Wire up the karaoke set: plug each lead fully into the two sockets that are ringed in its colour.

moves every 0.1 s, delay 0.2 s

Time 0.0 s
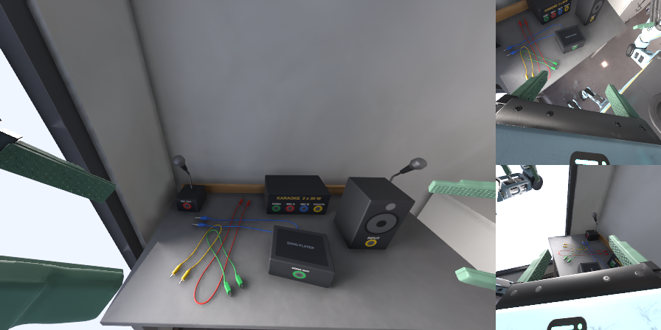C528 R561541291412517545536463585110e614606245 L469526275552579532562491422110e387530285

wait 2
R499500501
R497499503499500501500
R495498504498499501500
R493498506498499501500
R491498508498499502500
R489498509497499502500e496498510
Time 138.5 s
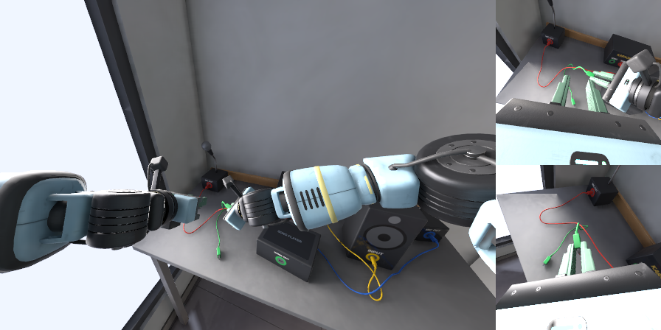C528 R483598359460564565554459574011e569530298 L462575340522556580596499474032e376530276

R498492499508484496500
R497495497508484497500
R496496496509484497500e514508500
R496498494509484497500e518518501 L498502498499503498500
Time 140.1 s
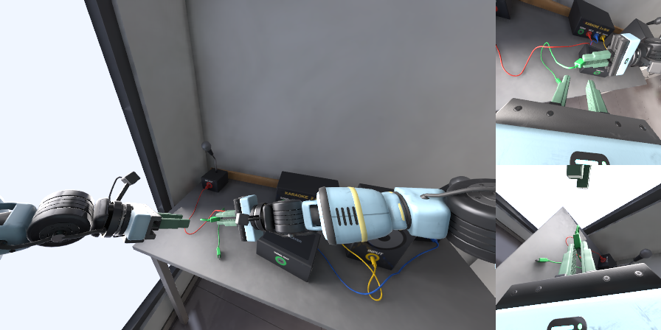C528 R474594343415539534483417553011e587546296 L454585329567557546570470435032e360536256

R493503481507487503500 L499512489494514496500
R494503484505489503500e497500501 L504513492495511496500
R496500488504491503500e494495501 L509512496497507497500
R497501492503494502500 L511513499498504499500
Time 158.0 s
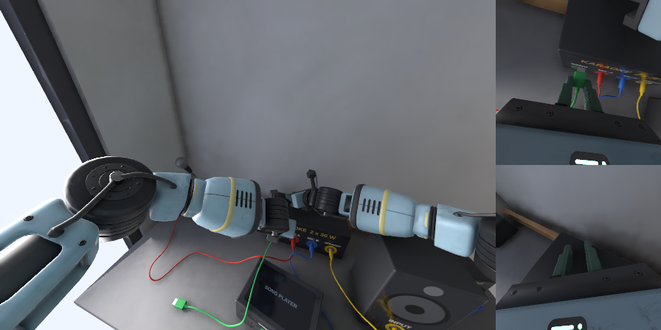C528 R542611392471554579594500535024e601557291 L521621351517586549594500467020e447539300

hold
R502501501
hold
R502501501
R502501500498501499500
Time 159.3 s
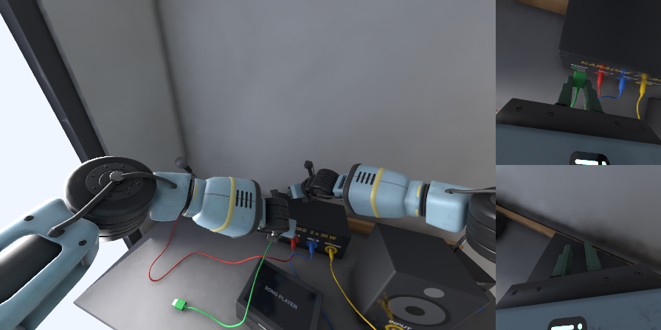C528 R544609393480571567596500528024e595547293 L521621351517586549594500467020e447538299

R502502500493502498500
R501502500495502498500
hold
R500500500
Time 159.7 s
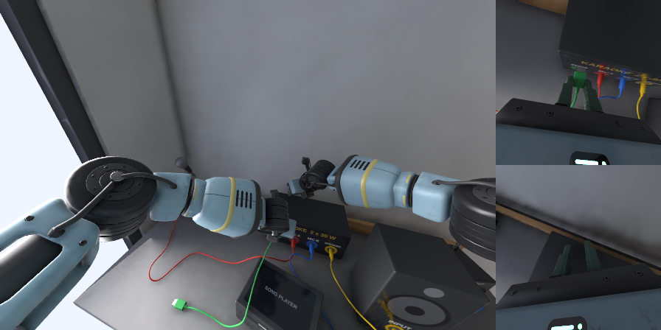C528 R545610393485580559597500525024e589545296 L521621351517586549594500467020e447539299

hold
hold
R500503500
R500507500
R500511500
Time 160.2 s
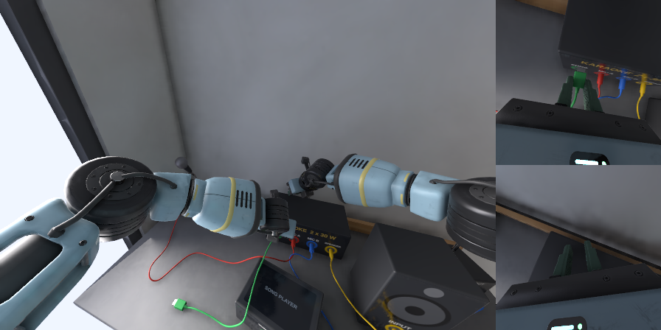C528 R545610393486580558597500524024e588545296 L521621351517586549594500467020e447539299

R500511500
R500511500
R500513500
R500515500499500500500
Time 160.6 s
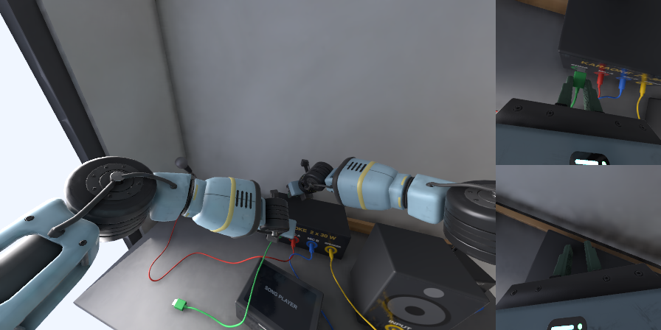C528 R545612393486580558597500524024e588547296 L521621351517586549594500467020e447539300

hold
hold
hold
L500510503
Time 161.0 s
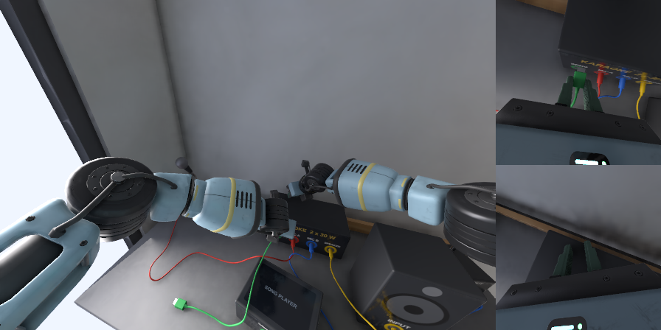C528 R545613394484579559597501524023e588547297 L521621351517586549594500467020e447539300

R500517500 L500520505
R500519500 L500527504
R500520500 L500528503
L500524503
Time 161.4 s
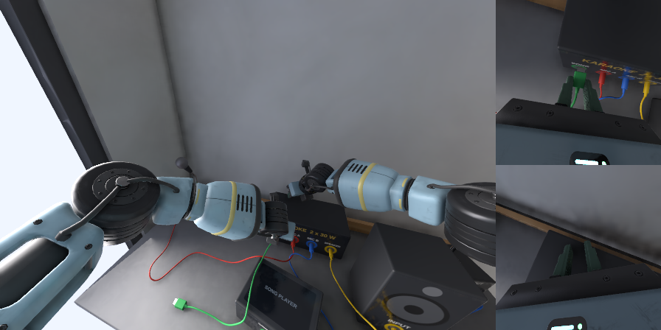C528 R545612394484579560597501524023e588547297 L521625352517586548594500467020e448542300

R500521500 L501517503
L500510502
hold
R500522500
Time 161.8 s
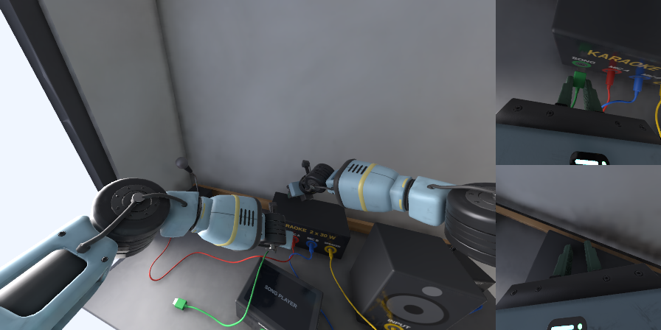C528 R545612394484578560597501524023e589548297 L521635352518586549594500467020e450549301

hold
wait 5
L501502505
L501503505
L501503504
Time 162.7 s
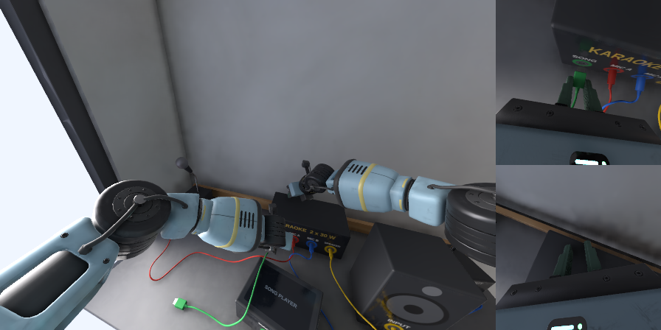C528 R545612394484578560597501524023e589548297 L521635352517586549594500467020e450549301

hold
hold
hold
L500502502499500501500
L501502503
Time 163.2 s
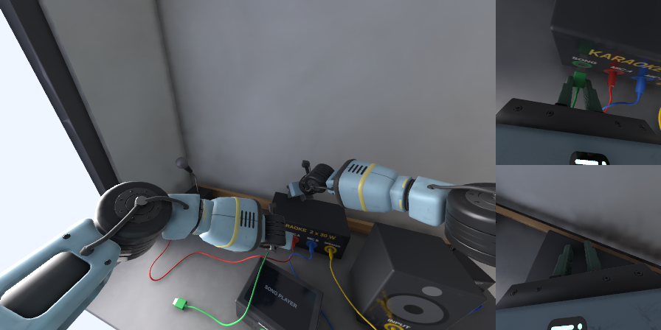C528 R545612394484578560597501524023e589548297 L521636353518586549594500467020e450550301

L502503505
L502506506
L502506506
L502506505
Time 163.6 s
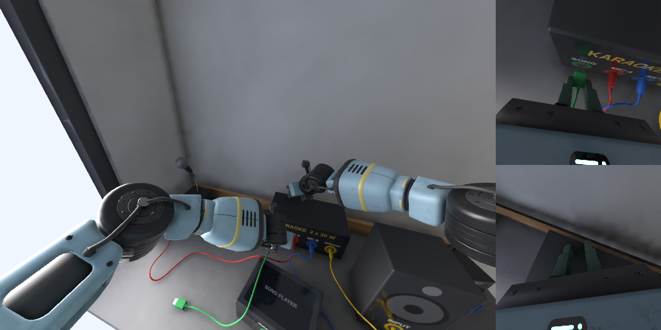C528 R545612394484578560597501524023e589548297 L521636354517586548594500467020e451550301

L502504506
L502503507
L502502508
L502502507
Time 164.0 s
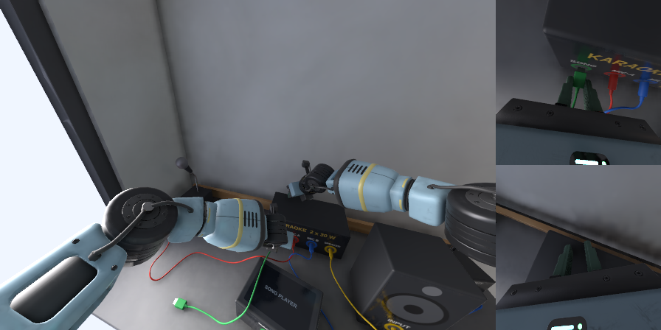C528 R545612394484578560597501524023e589548297 L522638355517586548594500467020e452552300

R499523500 L502502507
hold
L502502506
hold
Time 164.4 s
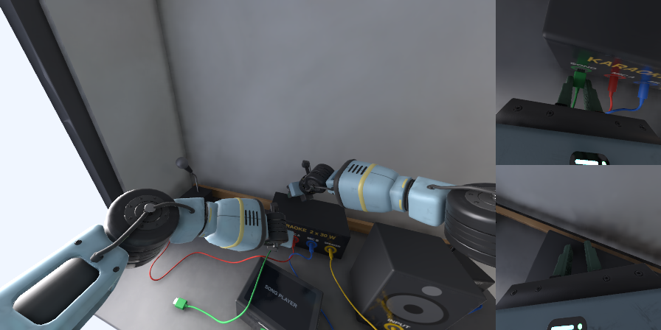C528 R545613394484578560597501524023e589548297 L522638356516586548594501467020e453553300

hold
R500524500 L504502510
L505502514
L505502515
L505502515
hold
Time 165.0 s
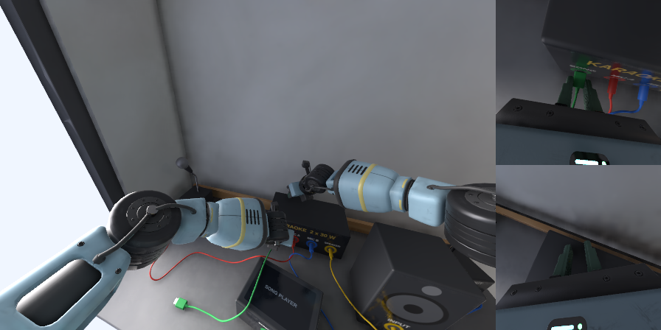C528 R546613394484578560597501524023e589548298 L523638357516586548594501467020e454554300

hold
R499525500 L502502507502500499518e495505501
L500502501e489506503
L499503499
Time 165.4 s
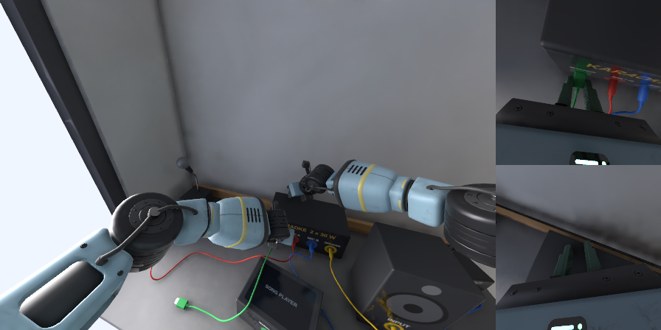C528 R546613395484578561597501524023e589548298 L523638358516587547594501467020e455555300

L499501499
L499490500
R501524500 L496480498
R500515500 L489468496502500499500
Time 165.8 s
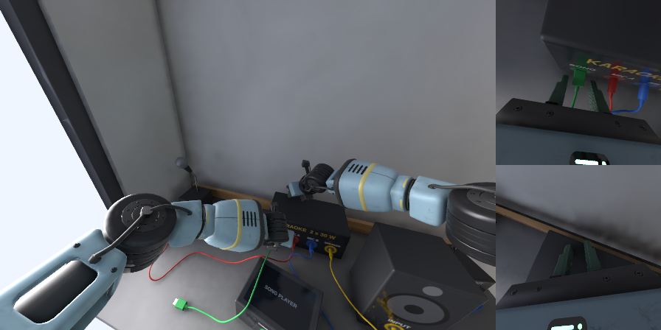C528 R545612394484578560597501524023e589547297 L522637356516586548594501467038e451555300

R500505500 L482461494503499498500
R499495499 L475457493504499498500
R495485496499498499500 L470457492506499498500e463464498
R485479486500496499500 L467457491507499498500e462466495
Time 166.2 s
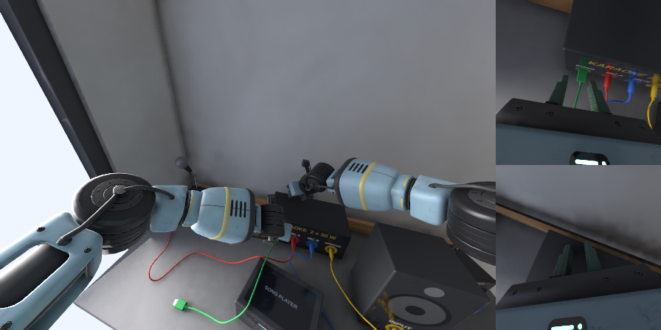C528 R545612393485579559597501524023e589547296 L518624352518584551595500467038e442544301

R476484475500493499500 L465459491507499498500e460469492
R468495468500490500500 L463461492507499498500e457472489
R464500465500488500522 L463461493507498498500
R462504463500487500500 L463461492507498497500
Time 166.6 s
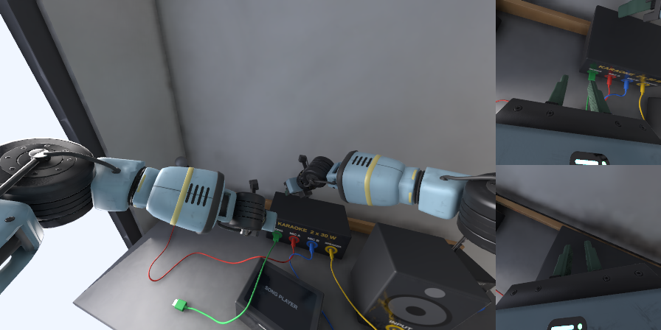C528 R539605387482580557595500530024e591541295 L504605349519578559595500469038e425530299

R462507462500487500500 L463462491507499498500e458479480
R462505463500487501500e499496500 L463459492508499498500e460480477
R462505462500487500500 L463461492508498498500e460483475
R461504462500487500500 L464460492507498498500e460484472
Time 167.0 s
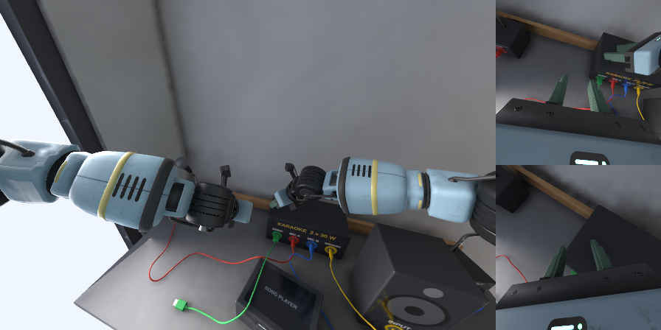C528 R523606372472580554588500547046e593539294 L488588345521570568596500471038e407520291

R462506462500487500500 L465464492506499498500e464490472
R462506463500487501500 L470468494506499498500e469493474
R461505463500487501500 L475473495505499498500
R463506463500487500500 L481480496504499499500e478504484
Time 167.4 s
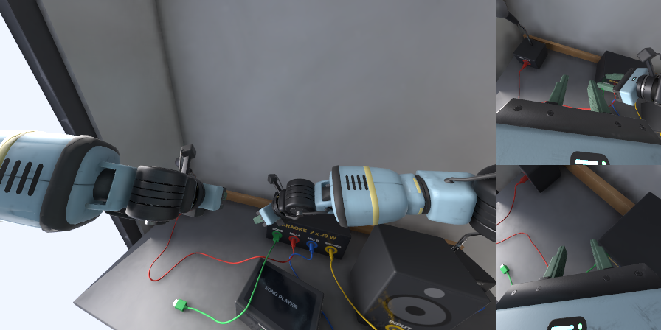C528 R506607355462579548578499563046e590537294 L473571342522562575596500473038e390514280

R463507462500487500500 L486486497e483510491
R463508463500487500500 L493494499501500500500
R463509463500487501500 L498498500501500500500
R463511463500487501500e477508507
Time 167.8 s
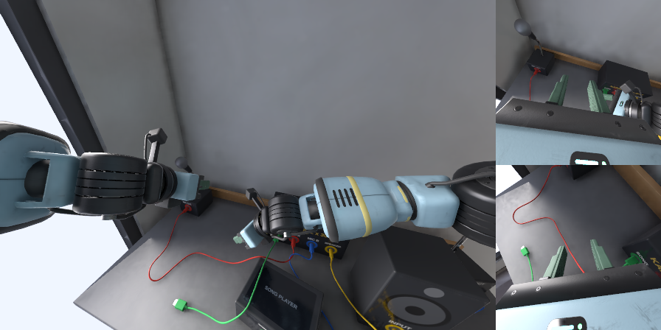C528 R490610339453579540564499577046e584539297 L464561340522557579596499474038e380515272

R463512462500487501500e473509507
R464515464500488500500e473512506 L500501500
R465518465500489500500e472516505
R469523469500490501500e473519503
